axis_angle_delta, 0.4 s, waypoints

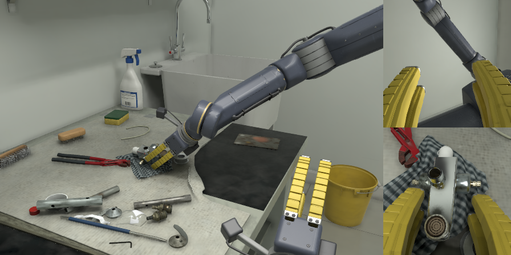R 799 -165 26, 72 -18 -67, -12 -98 14, 59. L 340 143 209, 0 -94 35, -2 35 94, 64. Camera 311 674 493, 39 -85 -36, -91 -42 1

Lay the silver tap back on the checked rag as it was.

right position: -1.1 0.7 2.5; rotation: -0.17 0.77 -0.61 0.1; gripper: 6.0
left position: 0.0 0.0 0.0; rotation: -0.15 0.83 0.53 0.3; gripper: 6.5
